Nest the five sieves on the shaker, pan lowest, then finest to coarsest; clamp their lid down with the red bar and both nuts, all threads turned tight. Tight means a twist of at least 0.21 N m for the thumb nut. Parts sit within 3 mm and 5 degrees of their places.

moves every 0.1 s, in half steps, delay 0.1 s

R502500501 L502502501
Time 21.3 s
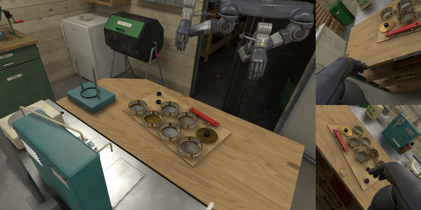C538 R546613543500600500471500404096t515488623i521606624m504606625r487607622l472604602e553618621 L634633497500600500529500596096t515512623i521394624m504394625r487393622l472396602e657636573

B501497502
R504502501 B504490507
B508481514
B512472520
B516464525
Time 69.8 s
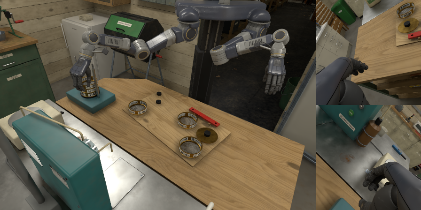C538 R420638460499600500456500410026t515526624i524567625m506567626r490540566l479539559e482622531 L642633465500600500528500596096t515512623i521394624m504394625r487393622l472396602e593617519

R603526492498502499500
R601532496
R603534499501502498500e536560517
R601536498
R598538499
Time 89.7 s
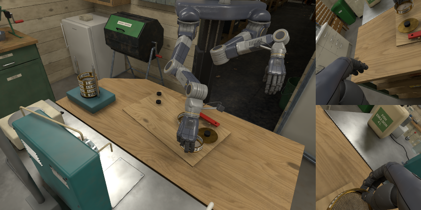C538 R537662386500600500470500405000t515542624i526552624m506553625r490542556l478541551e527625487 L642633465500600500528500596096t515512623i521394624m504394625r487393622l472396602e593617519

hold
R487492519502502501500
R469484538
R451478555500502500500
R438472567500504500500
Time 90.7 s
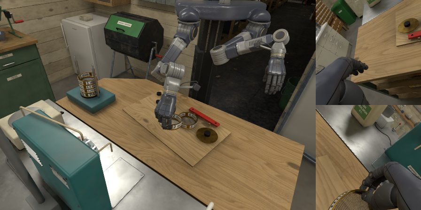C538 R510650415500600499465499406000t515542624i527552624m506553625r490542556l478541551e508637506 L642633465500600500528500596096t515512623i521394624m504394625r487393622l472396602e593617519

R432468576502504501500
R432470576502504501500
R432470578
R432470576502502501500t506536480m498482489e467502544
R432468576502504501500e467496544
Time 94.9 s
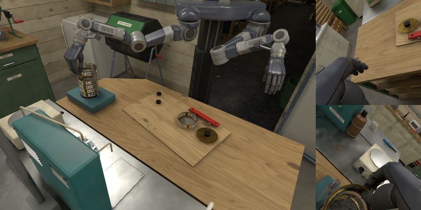C538 R402628483499600500455500411000t517543624i522556626m507552624r490542556l478541551e475606538 L642633465500600500528500596096t515512623i521394624m504394625r487393622l472396602e593617519

R495502502
R497504503
R499508502
R501514503
R503516503
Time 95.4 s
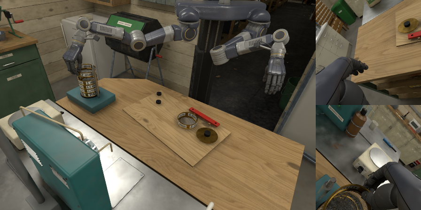C538 R401630483499600500455500411000t516543624i522556626m506552624r490542556l478541551e476605537 L642633465500600500528500596096t515512623i521394624m504394625r487393622l472396602e593617519

R503514503
R503516503
R504514506
R506510506t504535480
R504510506
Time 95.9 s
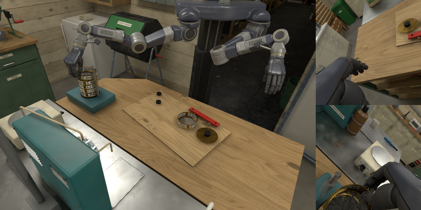C538 R401634484499600500455500411000t516543624i522556626m506552624r490542556l478541551e476609538 L642633465500600500528500596096t515512623i521394624m504394625r487393622l472396602e593617519

R503508503
R502506501
R498506499
R498504499
R500502500500502500500
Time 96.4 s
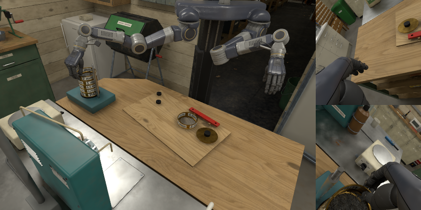C538 R400636484499600500455500411000t516543624i522556626m506552624r490542556l478541551e476609538 L642633465500600500528500596096t515512623i521394624m504394625r487393622l472396602e593617519

hold
hold
R504488501
R504476501
R504470501t503535480
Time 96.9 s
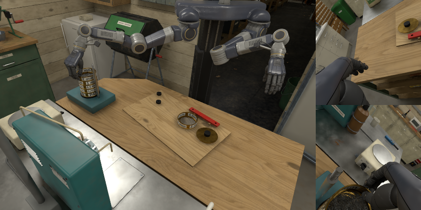C538 R400635484500600500454500411000t516543624i522556626m506552624r490542556l478541551e476608538 L641633465500600500528500596096t515512623i521394624m504394625r487393622l472396602e593617519

R504472501
R503472503
R503474503
R503484503
hold
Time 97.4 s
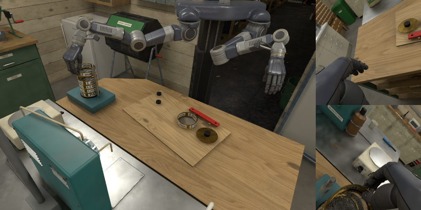C538 R401628484499600500454500411000t515543624i522556626m506552624r490542556l478541551e475604537 L642633465500600500528500596096t515512623i521394624m504394625r487393622l472396602e593617519

hold
hold
R501500503495500502500
R499502504490500505500
R497504508490500505500
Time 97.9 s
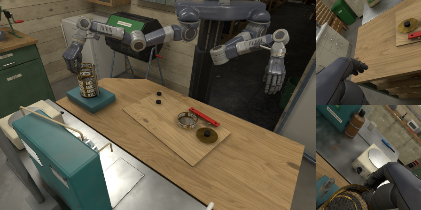C538 R400628484498600496454496411000t515543624i522556626m506552624r490542556l478541551e476607538 L642633465500600500528500596096t515512623i521394624m504394625r487393622l472396602e593617519

R498504506490500505500
R501508504t502535480
R503516503
R501518503
R501520503
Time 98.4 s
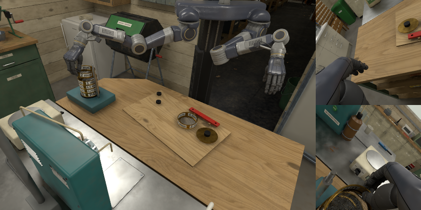C538 R399631484496600492454491411000t515543624i522556626m506552624r490542556l478541551e476612540 L642633465500600500528500596096t515512623i521394624m504394625r487393622l472396602e593617519

R504518501
R504518501
R504512506
R507506509
R506508506500500500500
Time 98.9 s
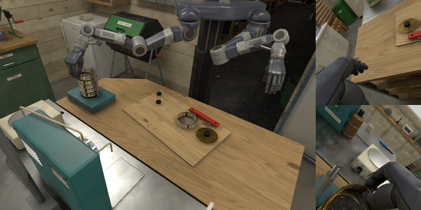C538 R400635485495600492455491411000t515543624i522556626m506552624r490542556l478541551e477615541 L642633465500600500528500596096t515512623i521394624m504394625r487393622l472396602e593617519

R503510503
R499510502t501534480i498483492
R498508499
R498504499
hold
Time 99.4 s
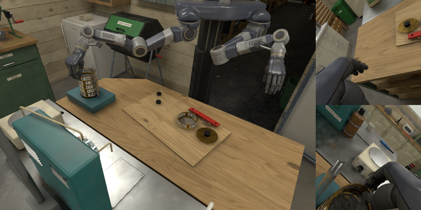C538 R400636485495600492455491411000t515543624i522556625m506552624r490542556l478541551e477615540 L642633465500600500528500596096t515512623i521394624m504394625r487393622l472396602e593617519

hold
R502490501503500499500
R502476501505500498500
R503468499508498496500
R502468501508500496500
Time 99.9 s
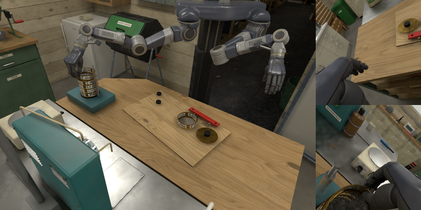C538 R400633484498600495455495411000t515543624i522556625m506552624r490542556l478541551e476610539 L641633465500600500528500596096t515512623i521394624m504394625r487393622l472396602e593617519

R502468501507500498500
R504474501508500496500
R504484501
hold
hold
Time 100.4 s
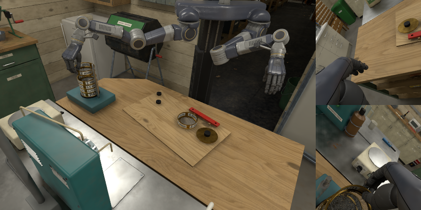C538 R400627484500600500455500411000t515543624i522556625m506552624r490542556l478541551e475602537 L642633465500600500528500596096t515512623i521394624m504394625r487393622l472396602e593617519

R502502501495500502500
R504504501490500505500
R503510503
R503516503
R504518501
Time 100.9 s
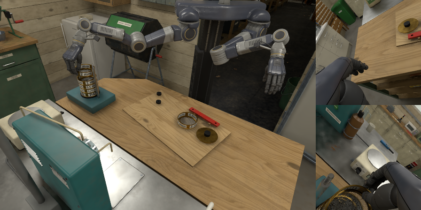C538 R400630484498600496455495411000t515543624i522556625m506552624r490542556l478541551e476608538 L642633465500600500528500596096t515512623i521394624m504394625r487393622l472396602e593617519

R503518503
R503518503
R503516503
R505512504
R506506506
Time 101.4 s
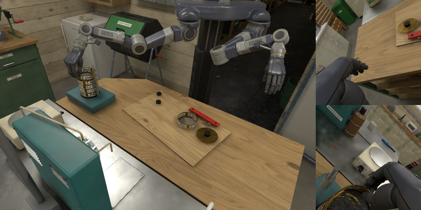C538 R400635484498600496455495411000t515543624i522556625m506552624r490542556l478541551e476612539 L642633465500600500528500596096t515512623i521394624m504394625r487393622l472396602e593617519

R506504506t500534481i498484493
R503504503
R499506502
R499506502
R500504500
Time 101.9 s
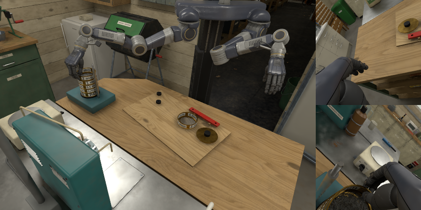C538 R400636485498600496455495411000t515543624i523555625m506552624r490542556l478541551e477612539 L642633465500600500528500596096t515512623i521394624m504394625r487393622l472396602e593617519

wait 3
R503500503t499518492i499492497m499491495
Rt500501500i500499500m500499500
Rt500498500i500502500m500501500
Rt500497500i499503500m501503500
Rt500497499i500504499m500504499
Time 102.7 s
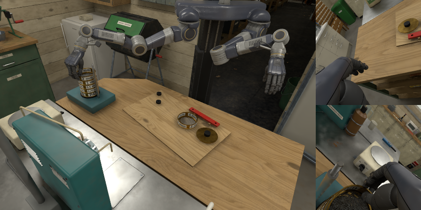C538 R400636484498600496455495411000t515540624i523557626m506554625r490542556l478541551e477612539 L642633465500600500528500596096t515512623i521394624m504394625r487393622l472396602e593617519

Rt500491500i500508500m500509500r500499502l500499501
Rt500486500i500510500m500512501r500499504l501497503
Rt500489500i500507500l501498505
Rr500499506
Rt500498500
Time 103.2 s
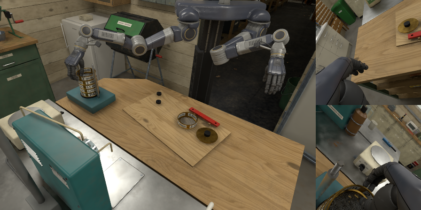C538 R400636484498600496455495411025t515527624i523567625m506566625r490541560l479539555e477612539 L642633465500600500528500596096t515512623i521394624m504394625r487393622l472396602e593617519

R501490503i501500500r500499505l500501503
R501472503r500500502l500500503e494478506
R504458499r500500502l500500502
R504452499l500500502
R512450483500498500500
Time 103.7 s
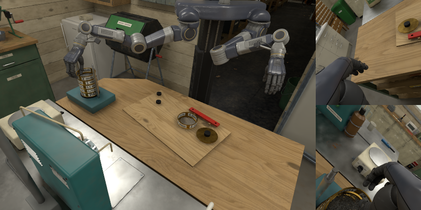C538 R400628484498600496455495411026t515526624i524567625m506567625r490540566l478539559e475607539 L642633465500600500528500596096t515512623i521394624m504394625r487393622l472396602e593617519

R528450459502496501500
R541456438502494501500
R555468424501492498500
R569486427501494498500
R583502441502496501500
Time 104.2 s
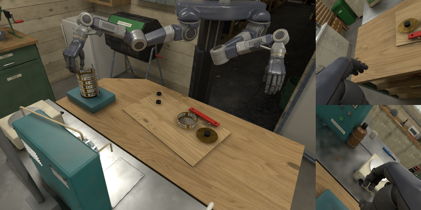C538 R410619469498600497459497409026t515526624i524567625m506567625r490540566l478539560e477605531 L642633465500600500528500596096t515512623i521394624m504394625r487393622l472396602e593617519

R592514457502496501500
R598522465501496498500
R599526472
R601528474501498498500e523558502
R601528474503496499500
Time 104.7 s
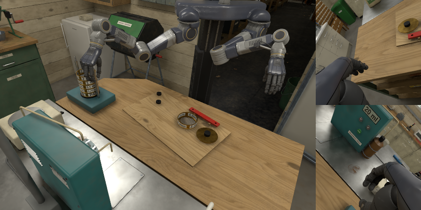C538 R439625457499600498462498408026t515526624i524567625m506567625r490540566l478539560e483623530 L642633465500600500528500596096t515512623i521394624m504394625r487393622l472396602e593617519

R600528476
R600530476501498498500
R598530476501498498500
R599528474501496498500
R600528476e527532490
